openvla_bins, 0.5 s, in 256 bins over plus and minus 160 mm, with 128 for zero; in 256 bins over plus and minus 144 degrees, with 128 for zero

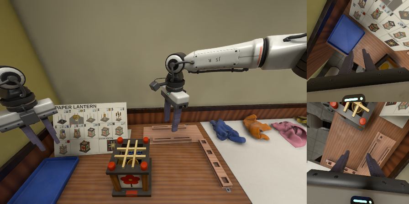R 76 96 491, 0 87 50, -35 -47 81, 60. L -396 158 423, 0 87 50, 66 -38 66, 32. Base. Camera 1375, 0 -87 -50

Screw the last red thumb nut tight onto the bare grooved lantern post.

done
